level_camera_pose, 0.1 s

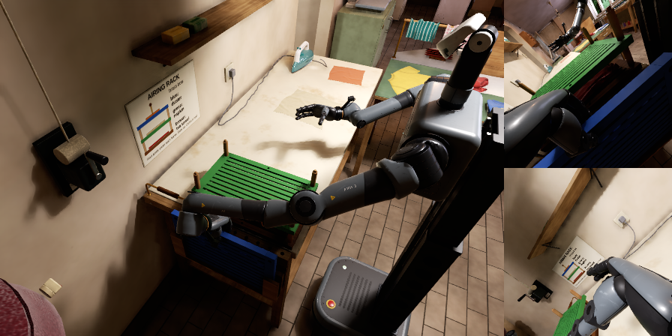R 254 799 1164, -69 0 -72, -72 0 69, 96, tips 17 -13 122, 29 106 124, 6 107 124, -18 107 121. L -100 962 664, 6 100 6, -54 8 -83, 16, tips 17 -29 123, 25 -63 125, 6 -61 125, -14 -59 122. Base. Camera 1885, 0 69 73, 100 0 0
R563700541431500428428500569096t500500500i500500500m500500500r500500500 L475740416506600506446508417016t500500500i500500500m500500500r500500500 B500500500

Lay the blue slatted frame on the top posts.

R564700541t500501501 L475739416506600507446509416001t503472490i499515494m500508497r501507497
